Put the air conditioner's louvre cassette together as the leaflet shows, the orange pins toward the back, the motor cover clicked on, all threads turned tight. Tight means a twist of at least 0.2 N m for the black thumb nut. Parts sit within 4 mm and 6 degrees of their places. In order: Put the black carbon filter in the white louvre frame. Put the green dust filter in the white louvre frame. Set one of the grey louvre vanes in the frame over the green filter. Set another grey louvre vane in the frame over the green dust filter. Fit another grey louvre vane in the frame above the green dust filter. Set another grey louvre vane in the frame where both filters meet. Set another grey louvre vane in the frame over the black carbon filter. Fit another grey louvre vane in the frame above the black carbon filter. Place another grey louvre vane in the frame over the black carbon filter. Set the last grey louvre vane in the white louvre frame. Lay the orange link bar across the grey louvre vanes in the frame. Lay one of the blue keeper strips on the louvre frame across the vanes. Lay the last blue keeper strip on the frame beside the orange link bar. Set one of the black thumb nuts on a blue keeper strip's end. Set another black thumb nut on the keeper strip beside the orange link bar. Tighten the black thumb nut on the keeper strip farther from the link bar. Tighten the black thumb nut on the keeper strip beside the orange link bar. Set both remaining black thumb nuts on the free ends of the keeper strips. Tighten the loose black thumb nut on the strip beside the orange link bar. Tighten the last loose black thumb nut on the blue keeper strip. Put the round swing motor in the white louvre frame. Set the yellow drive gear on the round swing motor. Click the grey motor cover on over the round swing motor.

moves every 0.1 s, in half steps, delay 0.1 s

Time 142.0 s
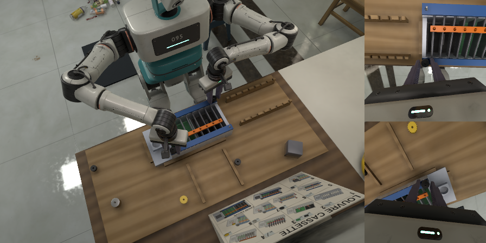C564 R477730336500600500400500507035e408651363 L520730395500600500423500437034e586675430

R500500500500388500500e496512496 L500500500500386500500
R500500500500388500500 L500500500500386500500
R500500500500386498500 L500500500500386500500e498482502
R498502500500386500500 L500500500502386500500
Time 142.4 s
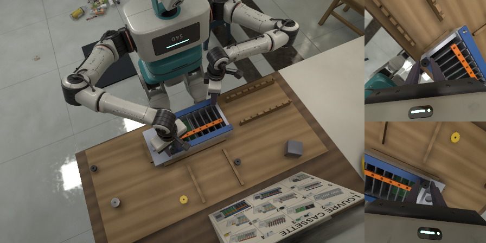C564 R477730336500600500429500429035e407654362 L520730395500600500497499400034e587672430

R500500500500386500500 L500498500502386500500
R500500500500386500500e498508498 L500500500500388500500
R498500500500388500500 L500500500500388500500
R500500502500388500500 L502500500500386500500
